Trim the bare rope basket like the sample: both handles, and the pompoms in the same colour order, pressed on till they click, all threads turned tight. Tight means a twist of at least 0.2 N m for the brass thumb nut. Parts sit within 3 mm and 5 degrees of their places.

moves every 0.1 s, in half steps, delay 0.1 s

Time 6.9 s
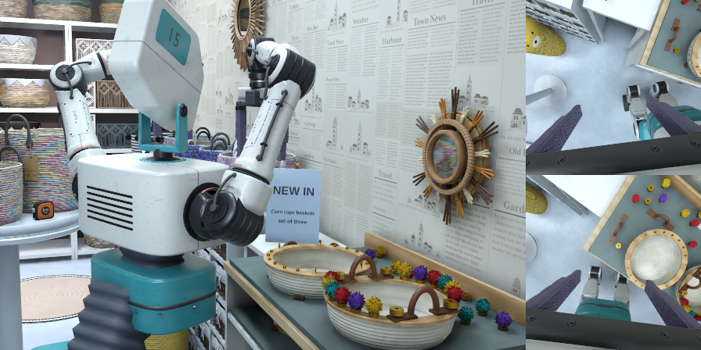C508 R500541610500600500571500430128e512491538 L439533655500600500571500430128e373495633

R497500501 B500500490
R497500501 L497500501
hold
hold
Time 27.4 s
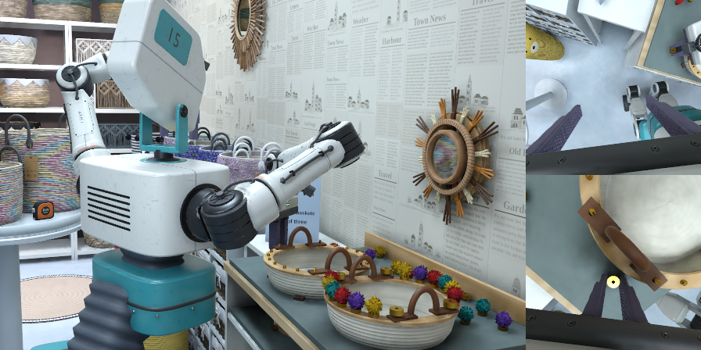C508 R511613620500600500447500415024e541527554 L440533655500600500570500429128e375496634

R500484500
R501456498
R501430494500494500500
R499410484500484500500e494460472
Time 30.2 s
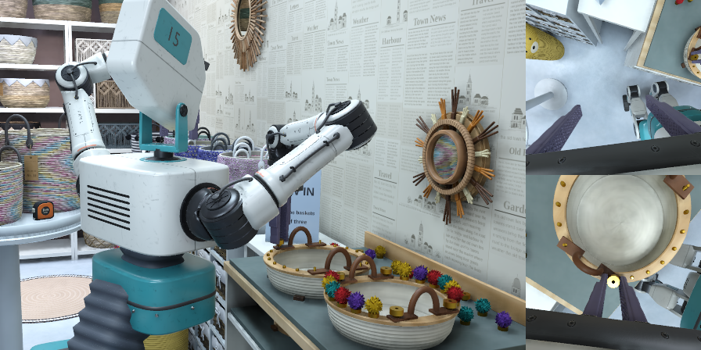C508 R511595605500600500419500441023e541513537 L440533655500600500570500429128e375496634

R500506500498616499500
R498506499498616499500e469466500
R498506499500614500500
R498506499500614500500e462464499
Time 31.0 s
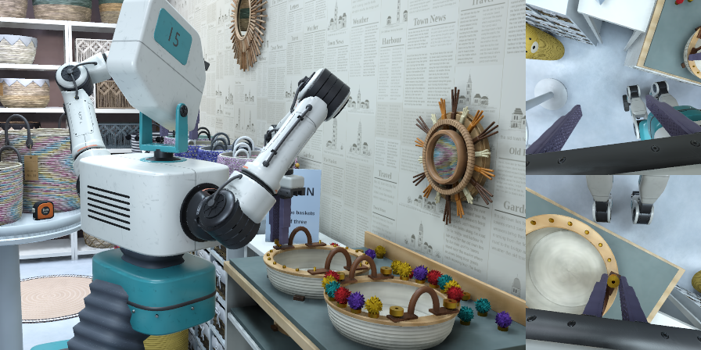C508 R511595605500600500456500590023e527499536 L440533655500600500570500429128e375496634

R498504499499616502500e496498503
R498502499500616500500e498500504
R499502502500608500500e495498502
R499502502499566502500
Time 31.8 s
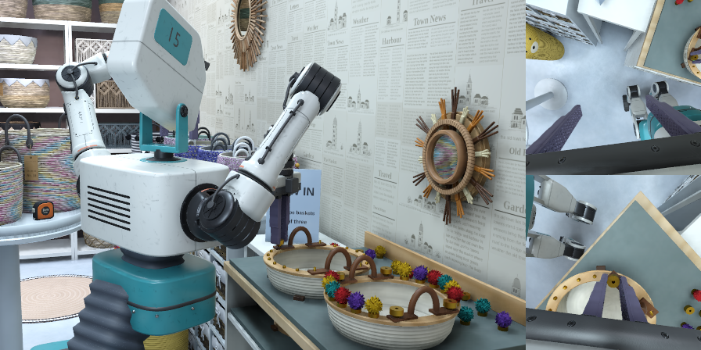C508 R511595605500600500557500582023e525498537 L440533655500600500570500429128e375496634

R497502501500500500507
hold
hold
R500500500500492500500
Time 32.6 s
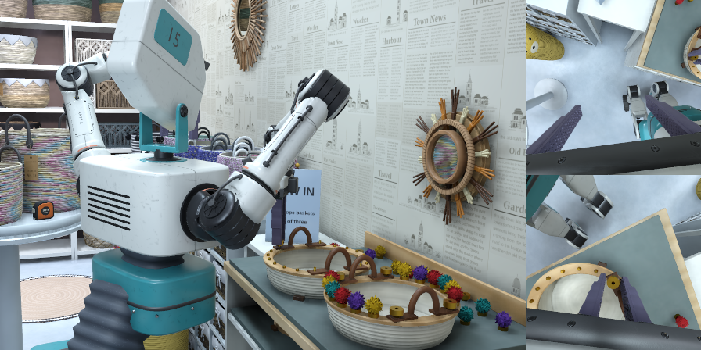C508 R511595605500600500502500600030e532503536 L440533655500600500570500429128e375496634

R500490500500386500500
R500482500500386500500
R500480500500388500500e523524498
R500484500500388500500e520522501
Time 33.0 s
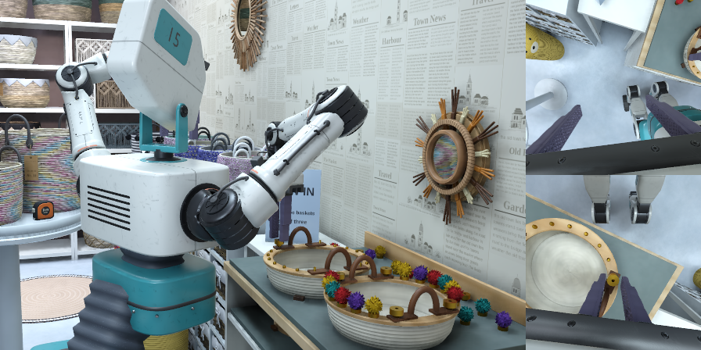C508 R511592605500600500425500566030e539510536 L440533655500600500570500429128e375496634

R500490500500386500500e523528502
R500496500500386500500e522530504
R500500500500388500500
R500500500500388500500
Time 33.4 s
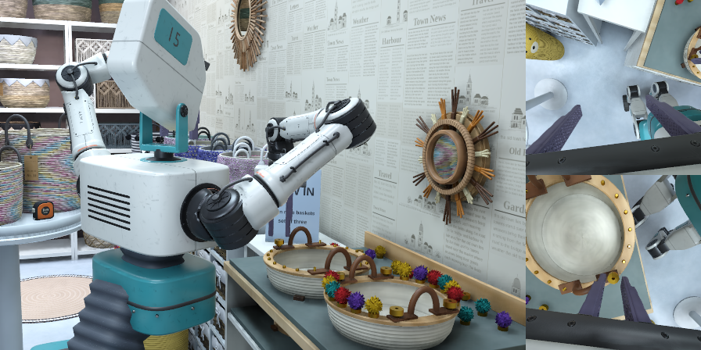C508 R511590605500600500401500485030e544517537 L440533655500600500570500429128e375496634

R500500500500386500500
R500502500500386500500e514526507
R500502500500386500500
R500502500500386500500
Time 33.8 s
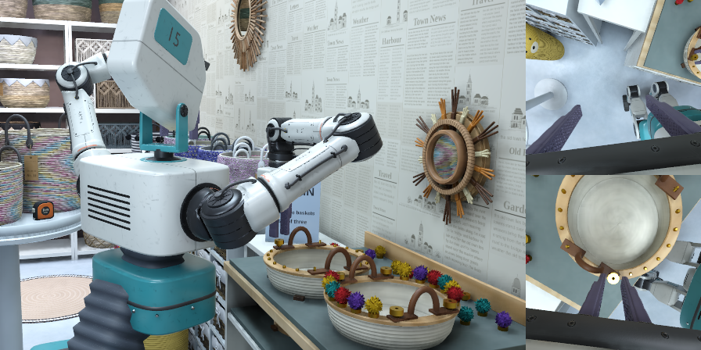C508 R511590605500600500448500415030e548523539 L440533655500600500570500429128e375495634

R500508500500388500500e510528507
R500514500500388500500e510526507
R500518500500386500500e512530508
R500520500500386500500e510530507
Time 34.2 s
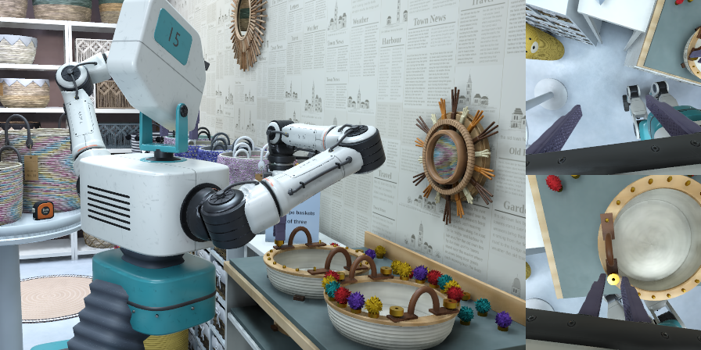C508 R511593605500600500532500405030e550530540 L440533655500600500570500429128e375495634

R500512500500386500500
R500502500501394498500
R500500500501436498500
R500502500500478500500
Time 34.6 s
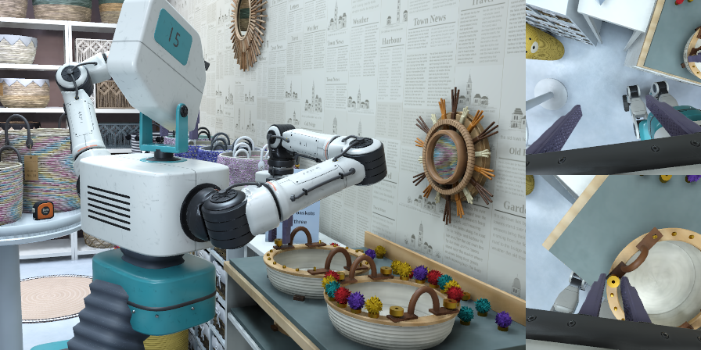C508 R511595605500600500586500449030e552535541 L440533655500600500570500429128e375496634

R500500500
hold
R500500500500502500470
R500500500
hold
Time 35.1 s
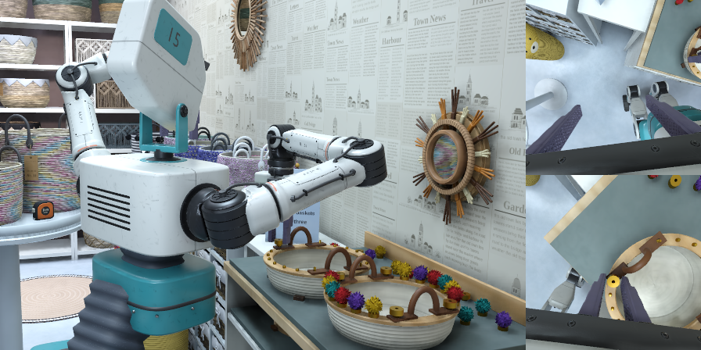C508 R511595605500600500587500450030e552535541 L440533655500600500570500429128e375496634

hold
R500500500500508500500
R500500500500548500500
R500500500500590500500e493478496
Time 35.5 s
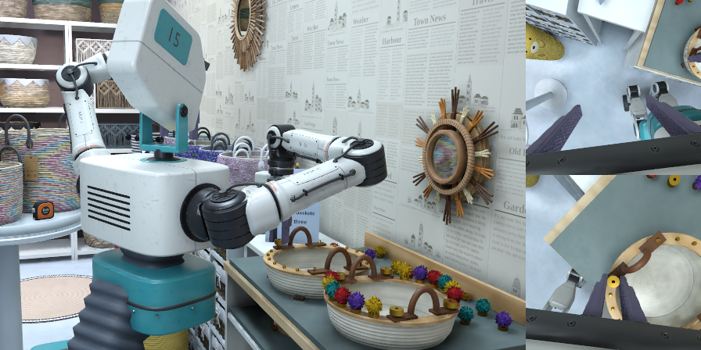C508 R511595605500600500583500444023e552535541 L440533655500600500570500429128e375496634

R500500500500610500500
R500500500500614500500
R500500500500614500500
R500500500499614502500e489472495
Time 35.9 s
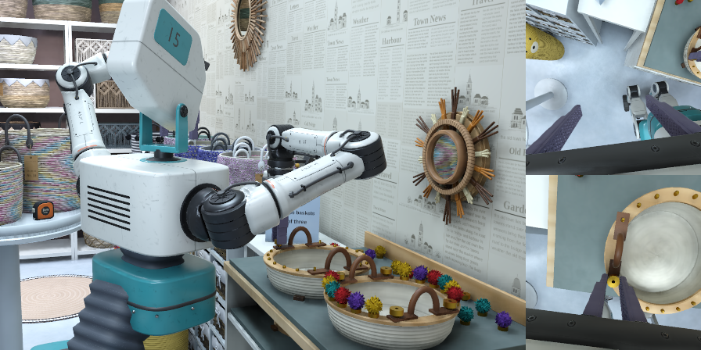C508 R511595605500600500514500401023e550530540 L440533655500600500570500429128e375496634

R500500500499614502500
R500500500500614500500
R500500500500612500500
R500500500500612500500e485470495
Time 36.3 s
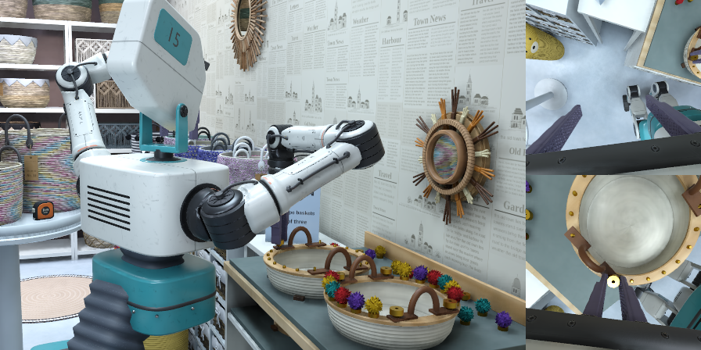C508 R511595605500600500433500426023e548524539 L440533655500600500570500429128e375496634

R500500500500614500500
R500500500500614500500
R500500500499614502500e481468497
R500500500499614502500
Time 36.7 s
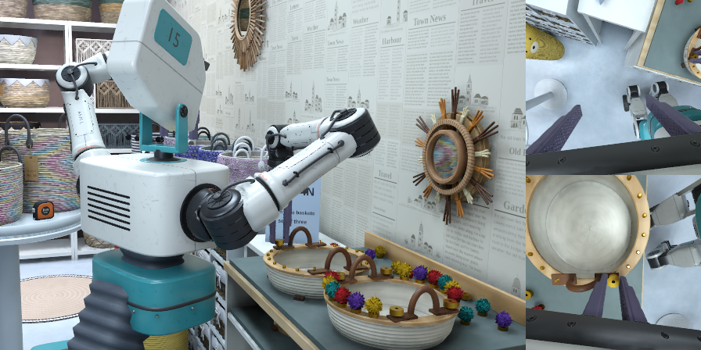C508 R511595605500600500400500503023e544517538 L440533655500600500570500429128e375496634

R500500500500614500500
R500500500500614500500
R500500500500612500500e470466497
R500500500500612500500
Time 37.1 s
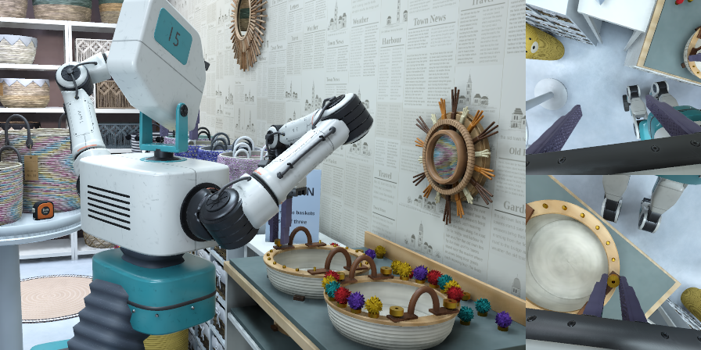C508 R512595605500600500438500579023e539510537 L440533655500600500570500429128e375496634

R500500500500614500500
R500500500500614500500
R500500500500614500500e460464500
R500500500500606500500
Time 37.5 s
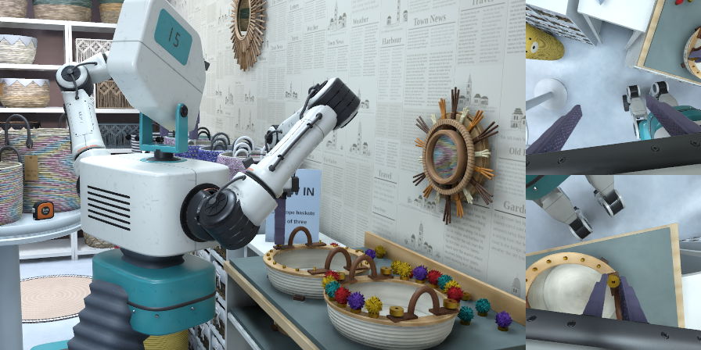C508 R512595605500600500521500598023e531502536 L440533655500600500570500429128e375496634

R500500500500564500500
R500500500500522500500
hold
hold
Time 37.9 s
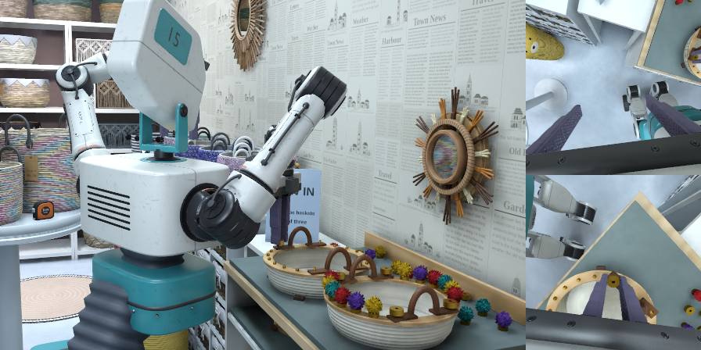C508 R512595605500600500558500582023e528500536 L440533655500600500570500429128e375496634

R500500500500498500510
R500500500500498500507
hold
hold
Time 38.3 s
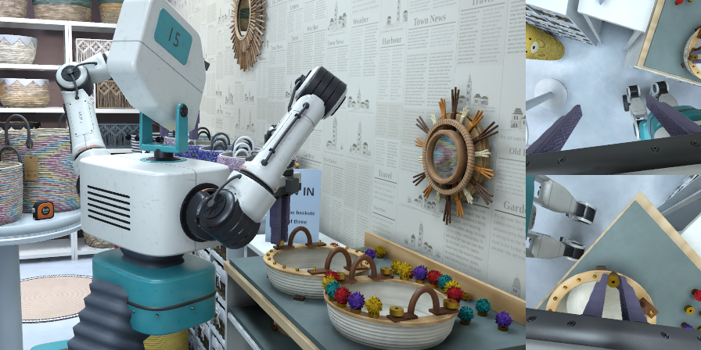C508 R512595605500600500557500582026e528500536 L440533655500600500570500429128e375496634

hold
hold
R500500500500492500500
R500500500500454500500
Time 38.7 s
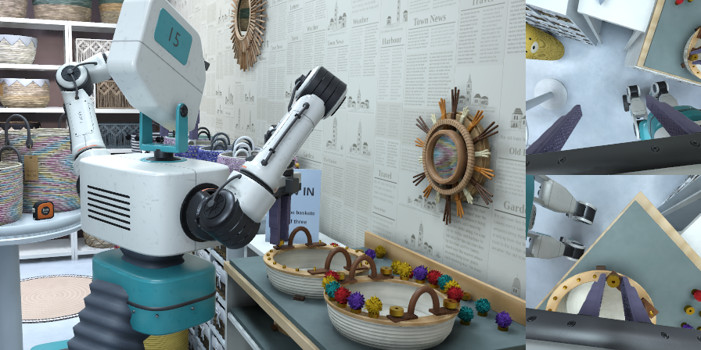C508 R512595605500600500555500584030e528500536 L440533655500600500570500429128e375496634

R500500500500414500500
R500500500500396500500
R500498500500394500500
R500490500500392500500
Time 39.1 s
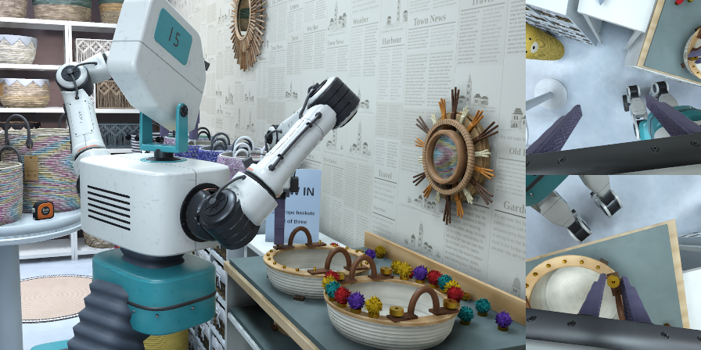C508 R511595605500600500485500599030e536507536 L440533655500600500570500429128e375496634

R500484500500392500500e523522498
R501482498500394500500
R500484500500392500500
R500490500500392500500
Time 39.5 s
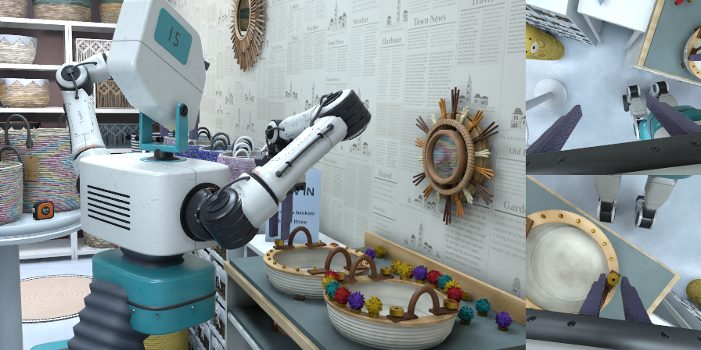C508 R511591605500600500417500555030e541513536 L440533655500600500570500429128e375496634

R500496500500392500500
R500500500500392500500e516526503
R502500501500394500500
R500500500500394500500
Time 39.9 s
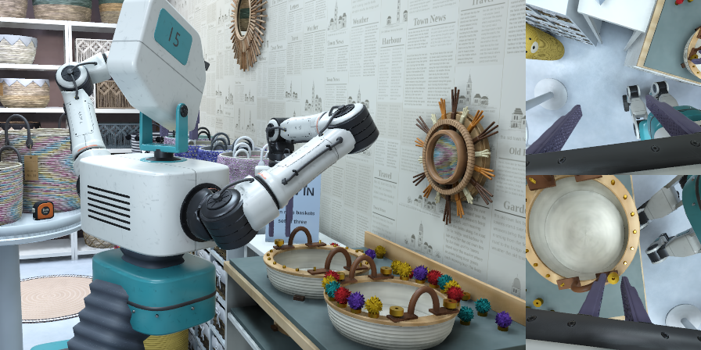C508 R512590605500600500403500476030e545519538 L440533655500600500570500429128e375496634

R500502500500392500500
R500502500500392500500e511522505
R500502500500392500500
R500506500500392500500
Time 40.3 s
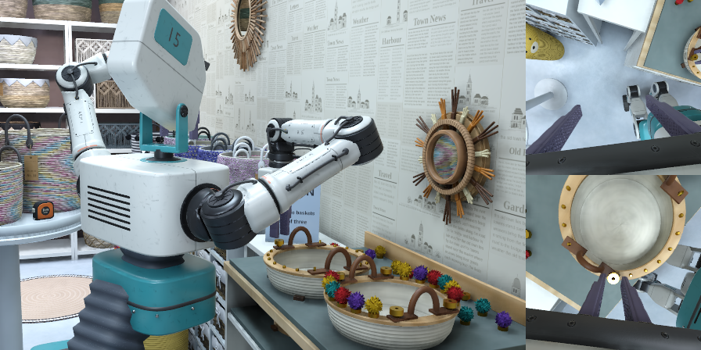C508 R512591605500600500452500412030e548525539 L440533655500600500570500429128e375496634

R500514500500392500500
R500520500500392500500e511528505
R500520500500392500500e508526506
R500512500500392500500e508526506
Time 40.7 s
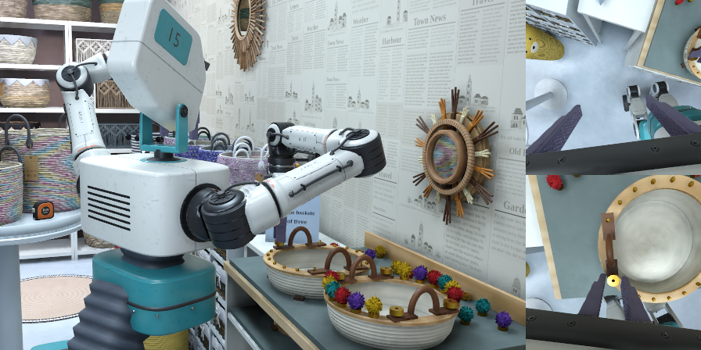C508 R512594605500600500532500405030e551532541 L440533655500600500570500429128e375496634

R500504500500394500500e506522505
R500500500500394500500
R498500499500400500500
R500500500500438500500
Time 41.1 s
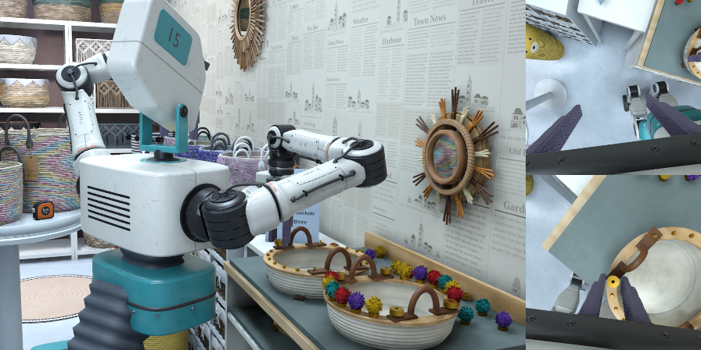C508 R511595605499600500590501457030e552537542 L440533655500600500570500429128e375496634

R500500500500478500500
hold
hold
R500500500500502500470
hold
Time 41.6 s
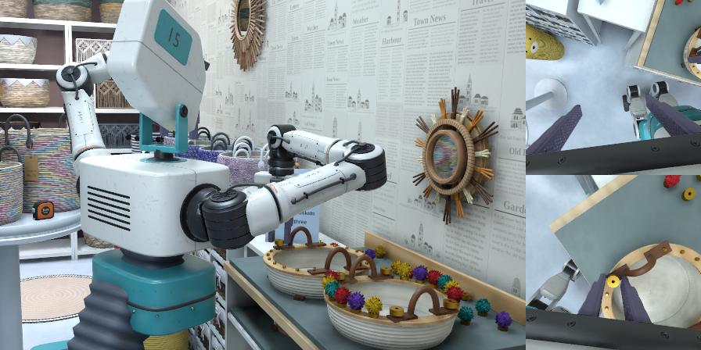C508 R512595605499600500594501466030e552537542 L440533655500600500570500429128e375496634

hold
hold
R500500500501508498500
R500500500500548500500
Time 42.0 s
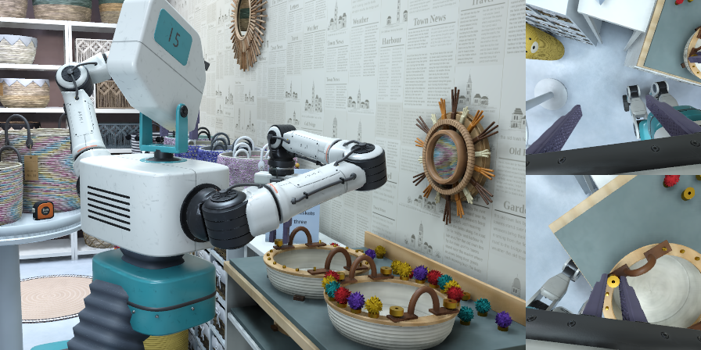C508 R511595605500600500594501465024e552537542 L440533655500600500570500429128e375496634

R500500500500590500500e495478496
R500500500498610499500
R500500500500614500500
R500500500500614500500e492476494
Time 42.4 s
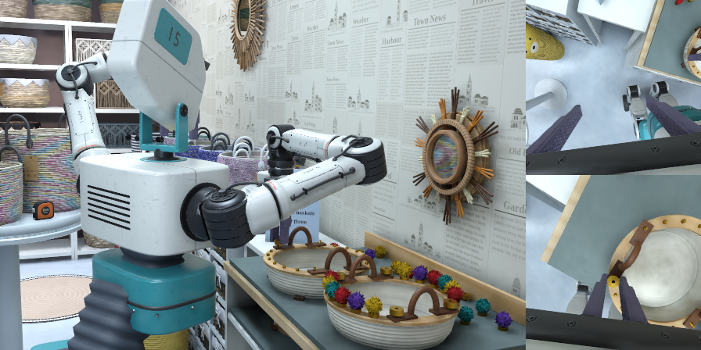C508 R511595605500600500551500414024e551533541 L440533655500600500570500429128e375495634

R500500500500614500500
R500500500500614500500
R500500500499608502500e492476494
R500500500500580500500
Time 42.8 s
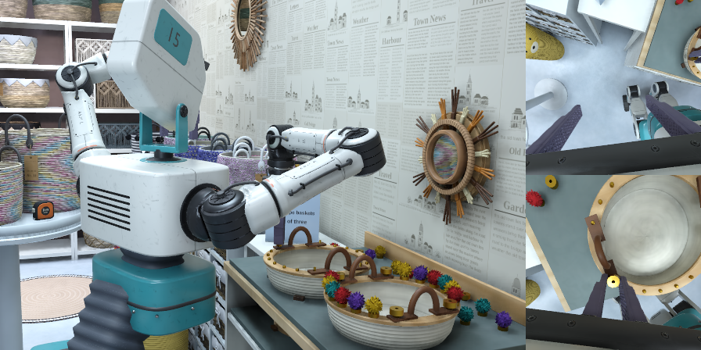C508 R511595605500600500467500406024e549527540 L440533655500600500570500429128e375496634

R500500500500552500500
R500500500500540500500
R500500500500538500500
R500500500500538500500
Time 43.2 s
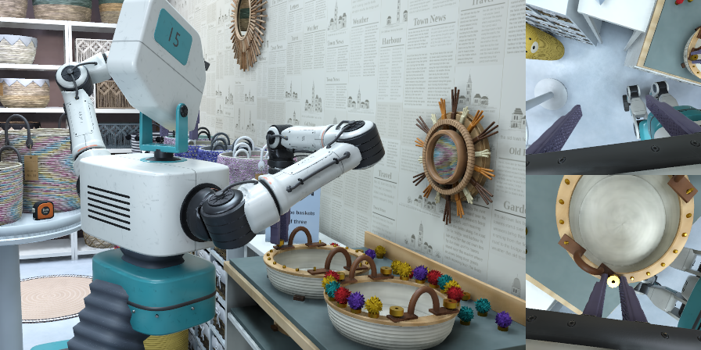C508 R511595605500600500432500427024e548525539 L440533655500600500570500429128e375496634

R500500500500542500500
R500500500500568500500e491480496
R500500500500598500500
R500500500500612500500
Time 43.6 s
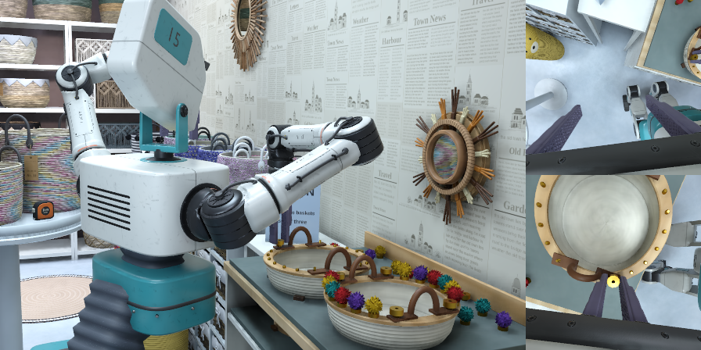C508 R512595605500600500406500465024e547521538 L440533655500600500570500429128e375496634

R500500500500614500500e483470494
R500500500500612500500
R500500500500612500500
R500500500500614500500e476466495
